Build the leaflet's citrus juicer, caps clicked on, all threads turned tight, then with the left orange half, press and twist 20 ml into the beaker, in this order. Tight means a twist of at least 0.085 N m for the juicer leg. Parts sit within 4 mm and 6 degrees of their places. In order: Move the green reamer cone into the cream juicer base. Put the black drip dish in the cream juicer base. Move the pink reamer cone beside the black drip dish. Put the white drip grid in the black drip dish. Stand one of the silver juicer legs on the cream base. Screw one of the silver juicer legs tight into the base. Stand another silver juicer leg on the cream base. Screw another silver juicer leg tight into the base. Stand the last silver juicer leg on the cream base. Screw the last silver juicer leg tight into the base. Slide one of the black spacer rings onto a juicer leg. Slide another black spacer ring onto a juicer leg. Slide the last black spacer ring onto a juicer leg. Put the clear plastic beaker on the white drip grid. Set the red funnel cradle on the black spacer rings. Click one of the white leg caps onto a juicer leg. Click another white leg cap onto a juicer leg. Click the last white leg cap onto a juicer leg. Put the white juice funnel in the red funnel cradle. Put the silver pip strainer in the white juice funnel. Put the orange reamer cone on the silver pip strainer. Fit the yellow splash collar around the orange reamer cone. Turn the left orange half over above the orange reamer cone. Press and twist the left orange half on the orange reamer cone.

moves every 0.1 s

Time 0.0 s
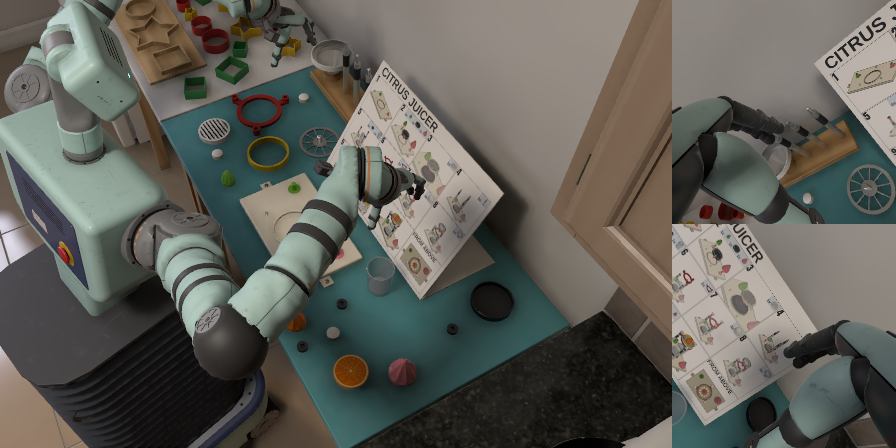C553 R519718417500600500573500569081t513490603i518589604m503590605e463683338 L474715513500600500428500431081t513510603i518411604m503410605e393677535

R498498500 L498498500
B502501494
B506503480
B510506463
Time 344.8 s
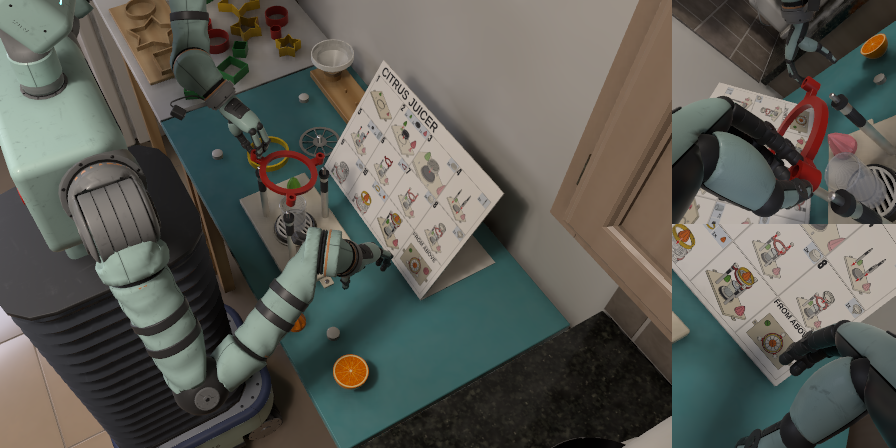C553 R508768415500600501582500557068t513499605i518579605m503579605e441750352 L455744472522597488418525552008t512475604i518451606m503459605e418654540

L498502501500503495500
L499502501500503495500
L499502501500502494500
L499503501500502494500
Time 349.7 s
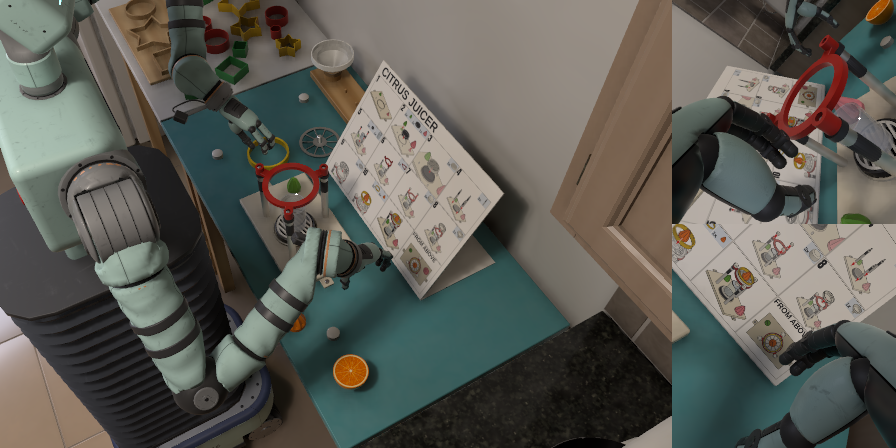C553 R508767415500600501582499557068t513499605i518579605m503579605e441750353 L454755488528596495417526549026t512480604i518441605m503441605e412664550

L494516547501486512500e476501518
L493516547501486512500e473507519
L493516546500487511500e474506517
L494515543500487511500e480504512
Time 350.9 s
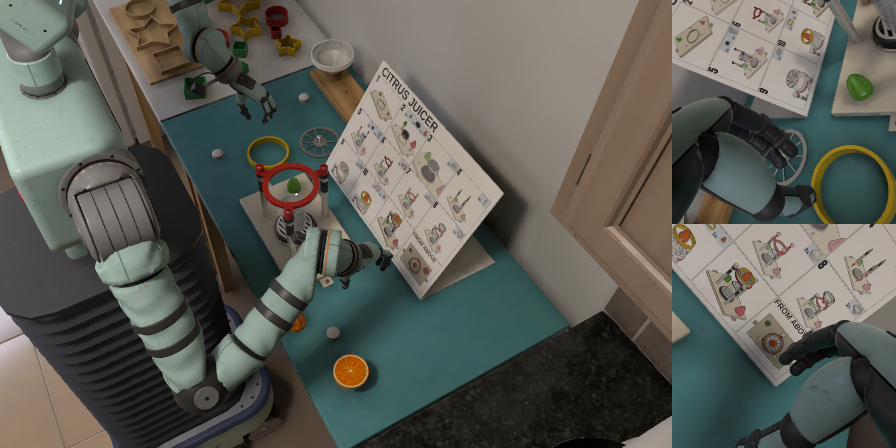C553 R508768415500600500582500557068t513499605i518579605m503579605e441750353 L450767520500600500402500519026t512480604i518441605m503441605e396667561

L498498499 B477499499
B467498498
B467498498
B479499499
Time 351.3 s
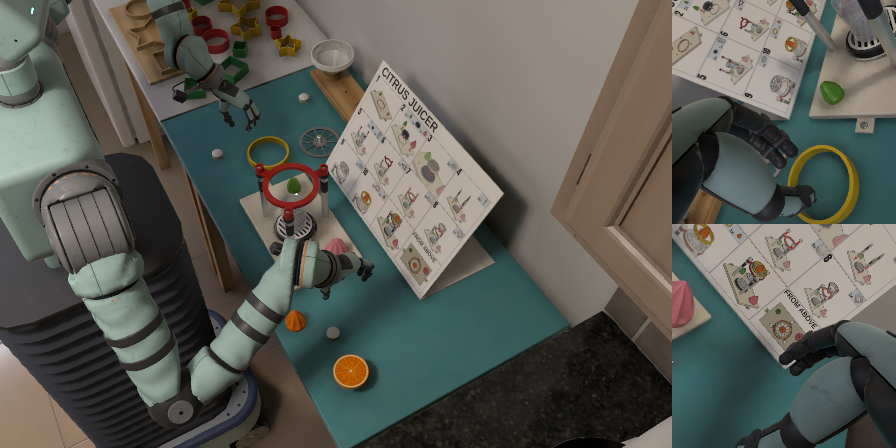C553 R497767408501600501582499557068t513499605i518579605m503579605e430750346 L438767513500600500402500519026t512480604i518441605m503441605e385667555

hold
hold
hold
hold
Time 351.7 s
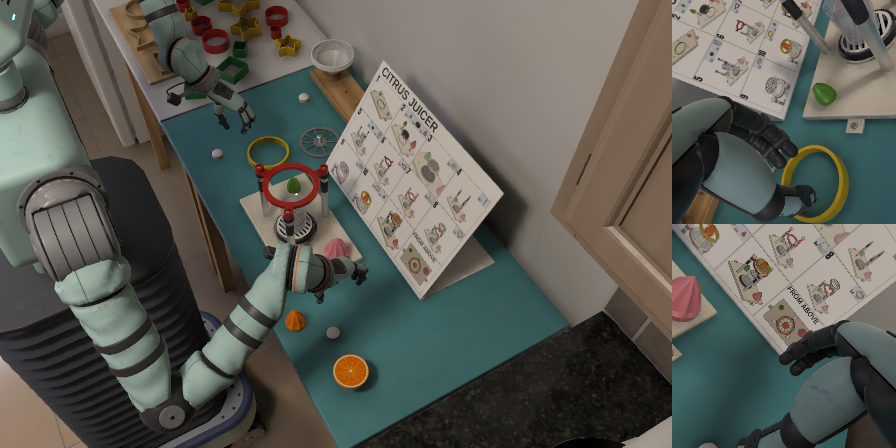C553 R497768408500600500582500557068t513499605i518579605m503579605e429750346 L439768513500600500402500519026t512480604i518441605m503441605e385667553

hold
hold
hold
hold
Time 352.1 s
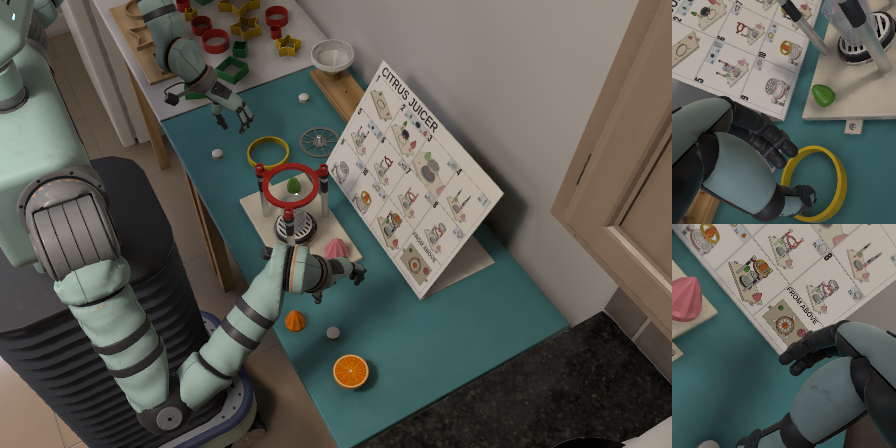C553 R495767407501600501582499557068t513499605i518579605m503579605e428750345 L437767512500600500402500519026t512480604i518441605m503441605e384667554

hold
hold
L504501508500494500500t500505500i500495500m500495500
L508503516500488500500
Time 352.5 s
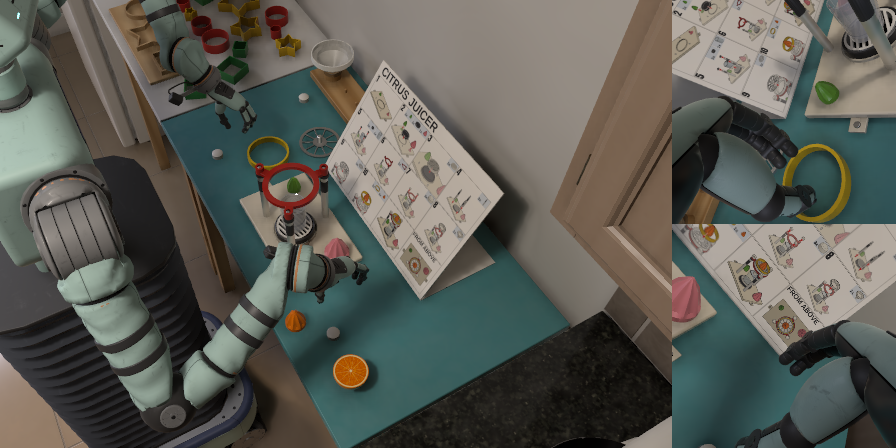C553 R496768407500600500582500557068t513499605i518579605m503579605e429750345 L439768514500600500401500516028t512481604i518440605m503440605e385667554

L511505521500485500500
L514507523500483500500
L516507524501483499500
L516507525501483499500
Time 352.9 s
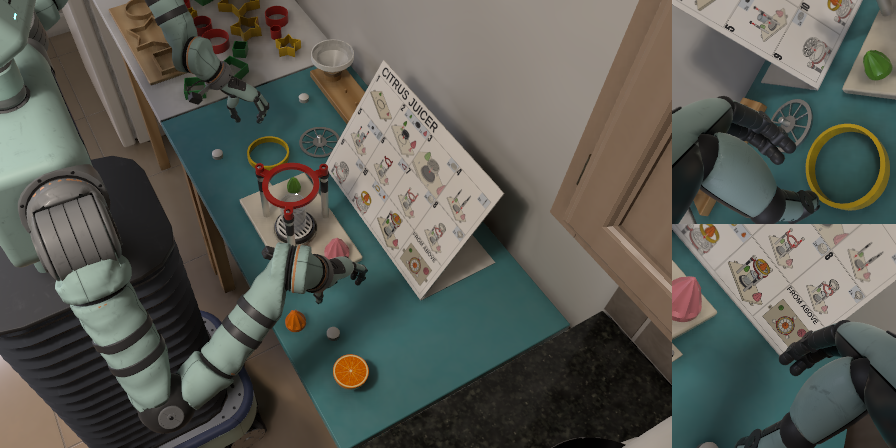C553 R496767407500600500582500557068t513499605i518579605m503579605e429750345 L445771524500600500400500491036t512485604i518437605m503436605e386671554

L515507525501482500500
L514507524500482500500e507512498
L514507524500483500500
L515506525501483500500
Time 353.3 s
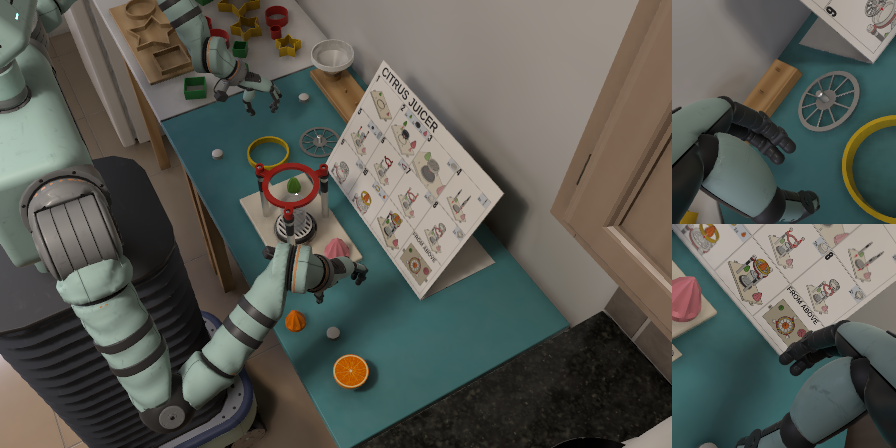C553 R496767407500600500582500557068t513499605i518579605m503579605e429751345 L452775535499600499406499465036t512485604i518437605m503436605e389675553

L515506524501482499500
L515507524501482499500
L515507525501483500500
L515507524500483500500
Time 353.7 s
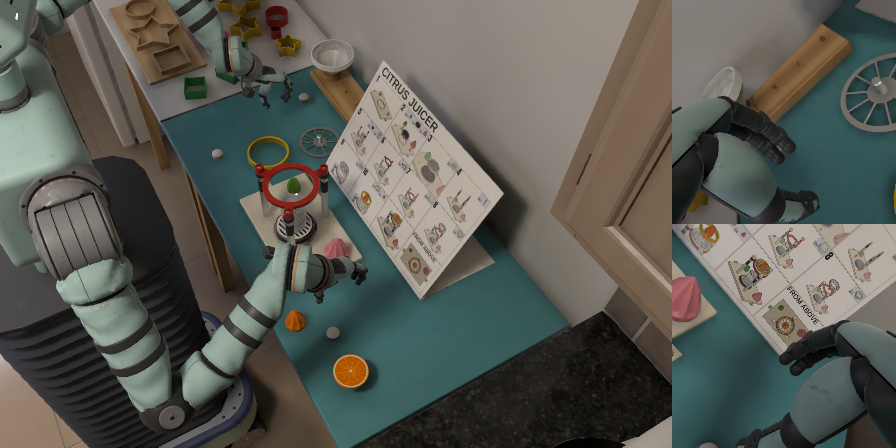C553 R496767407500600500582500557068t513499605i518579605m503579605e429751345 L459779546499600500419499442036t512485604i518437605m503436605e394679550

L515506524500482499500
L515506524501482500500e511517492
L515507524501483500500e512520491
L515507525501483500500e514519488
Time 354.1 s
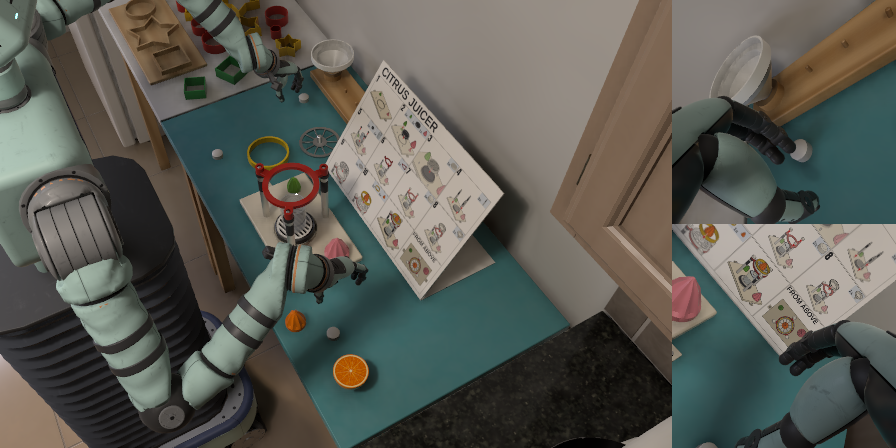C553 R496767407500600500582500557068t513499605i518579605m503579605e429750345 L466782557499600499437499422036t512485604i518437605m503436605e399685546

L515507525501483500500e516519485
L515506524501483499500
L512507520501485499500
L509508515501489500500
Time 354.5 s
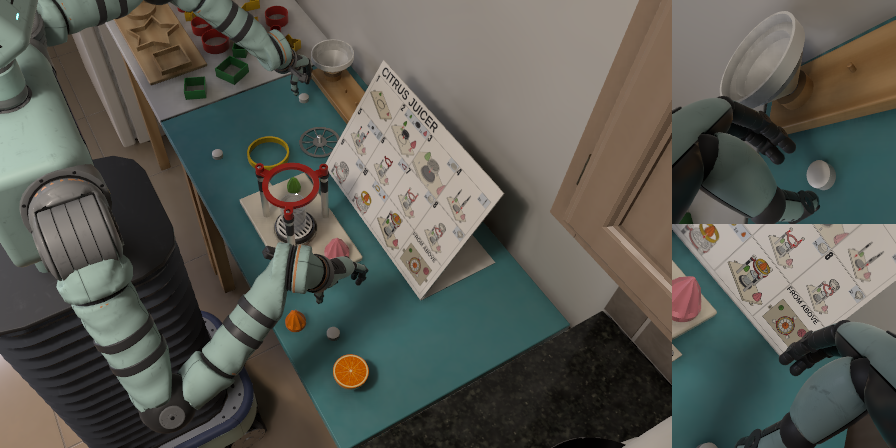C553 R496767407500600500582500557068t513499605i518579605m503579605e429751345 L473786567500600499459499409036t512485604i518437605m503436605e406695540

L504504509501494500500
hold
L499499500
hold
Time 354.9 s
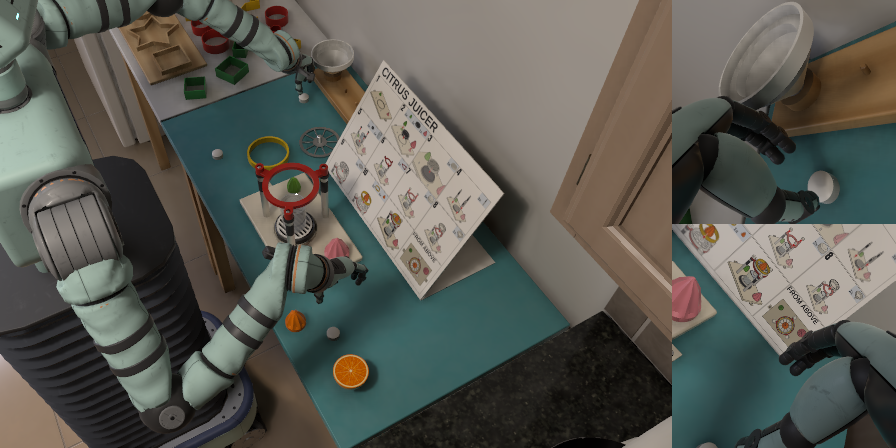C553 R496767407500600500582500557068t513499605i518579605m503579605e429750345 L474788569499600500464499407036t512485604i518437605m503436605e407698538

hold
hold
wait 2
L498498499
hold
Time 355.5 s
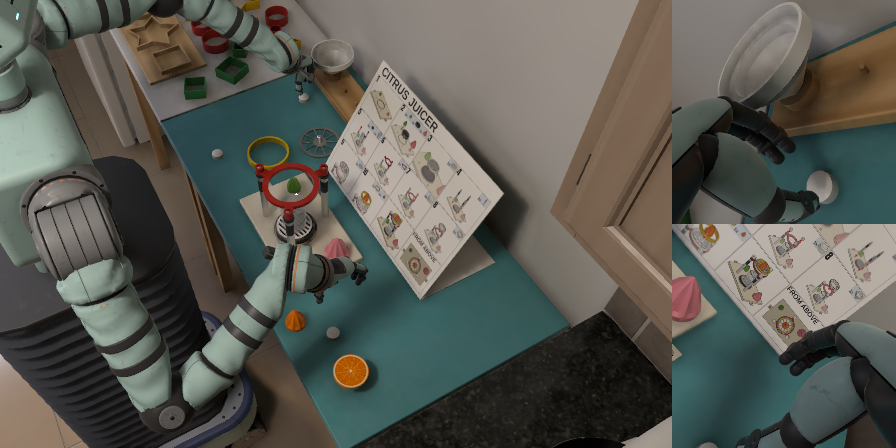C553 R496767407500600500582500557068t513499605i518579605m503579605e429751345 L474788569499600500464500407036t512485604i518437605m503436605e407698538

hold
hold
L498505499
L497512499
